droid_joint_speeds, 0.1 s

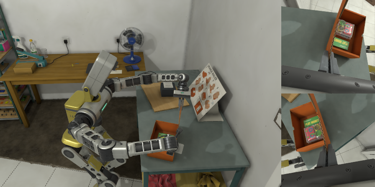R joints 107 32 -102 55 -45 80 -64, 585 -157 183, 5 58 -81, 99 -10 -1, 2. L joints 91 37 -67 59 -71 92 -55, 577 191 184, 7 -58 -81, -99 -14 1, 2. Torso joints 272. Base. Camera 633 -968 1131, -22 78 -59, 96 28 0

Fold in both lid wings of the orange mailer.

[0.62, 0.49, -0.69, 1.40, -0.28, -1.17, 1.61, 1.00, -0.09, 0.65, -0.10, 1.45, -0.42, -0.82, 1.76, 1.00, 0.004, 0.000, 0.000, 0.00]
